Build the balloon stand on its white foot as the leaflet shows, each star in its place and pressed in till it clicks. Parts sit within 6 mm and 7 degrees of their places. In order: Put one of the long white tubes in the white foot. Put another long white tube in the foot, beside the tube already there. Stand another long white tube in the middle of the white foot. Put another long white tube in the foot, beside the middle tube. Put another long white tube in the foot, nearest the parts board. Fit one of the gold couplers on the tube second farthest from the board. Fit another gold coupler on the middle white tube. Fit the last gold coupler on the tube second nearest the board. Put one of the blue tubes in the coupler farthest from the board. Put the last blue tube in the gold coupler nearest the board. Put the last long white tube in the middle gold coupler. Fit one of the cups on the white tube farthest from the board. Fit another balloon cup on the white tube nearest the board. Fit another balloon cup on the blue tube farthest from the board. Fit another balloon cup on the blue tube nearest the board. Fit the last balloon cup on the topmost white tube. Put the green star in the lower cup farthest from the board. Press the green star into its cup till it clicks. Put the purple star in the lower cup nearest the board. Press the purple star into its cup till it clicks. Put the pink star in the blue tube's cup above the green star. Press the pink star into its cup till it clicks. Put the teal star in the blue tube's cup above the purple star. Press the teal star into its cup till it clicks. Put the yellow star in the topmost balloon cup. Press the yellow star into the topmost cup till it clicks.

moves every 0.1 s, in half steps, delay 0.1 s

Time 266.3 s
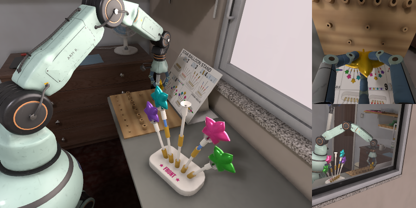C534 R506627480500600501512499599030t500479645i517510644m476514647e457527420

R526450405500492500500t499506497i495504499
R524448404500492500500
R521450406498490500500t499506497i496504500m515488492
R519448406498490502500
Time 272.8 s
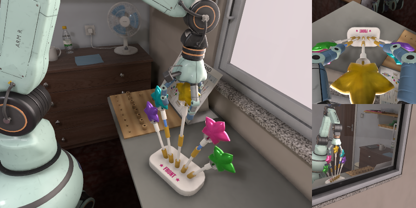C534 R521585373495600496478503598092t500446647i547527647m454527647e442493371

R500510500
R500516500
R498520500
R498522500
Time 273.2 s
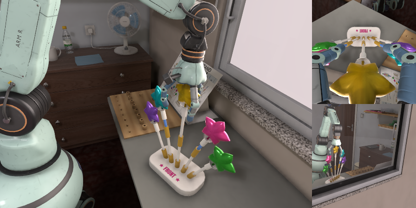C534 R521587373496600496478503598092t500446647i547527647m454527647e443493371

hold
hold
hold
hold
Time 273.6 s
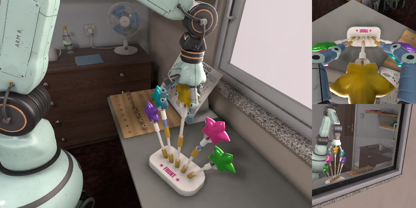C534 R521587373496600496478503598092t500446647i547527647m454527647e442493371

hold
hold
R500500498
R500480498
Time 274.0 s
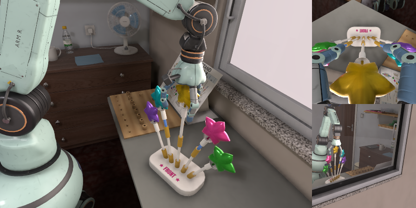C534 R521587373496600496478503598092t500446647i547527647m454527647e442493371

R500458500
R500438500500500498500
R498428500503500496500
R498430500507500495500
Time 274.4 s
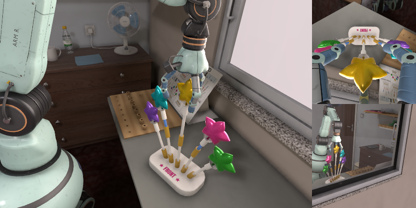C534 R521574373497600497478503598092t500446647i547527647m454527647e438491370

R500430500507500495500
R500432500
R498436498500500498500
R497444495
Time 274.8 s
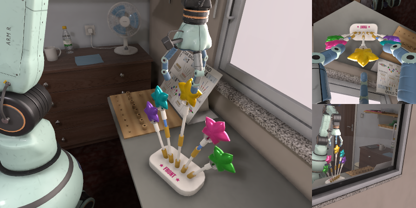C534 R521559373500600500478500598092t500446647i547527647m454527647e434490370

R488460488
R475478478
R459492464
R446500452
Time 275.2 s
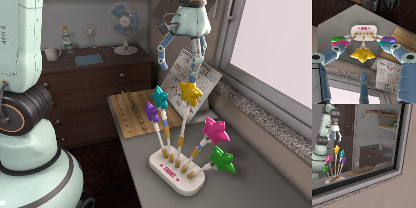C534 R515554368501600500478500598092t500446647i547527647m454527647e428488369

R437498443
R434492440
R441488447500500502500
R452488457
